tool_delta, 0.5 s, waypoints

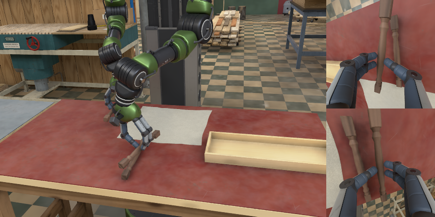R -236 515 1196, -33 94 6, -93 -34 17, 14, tips 0 -16 144, 12 16 146, -12 16 146. L -95 487 818, 30 94 -16, -82 34 45, 15, tips 0 15 144, 12 -16 146, -12 -16 146. Base. Camera 559, -2 41 91, 100 5 0

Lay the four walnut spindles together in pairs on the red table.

R493491520500500501486t500507498i500495498m500495498 L504584498499490470485t500488495i500511496m500510496 B500500500
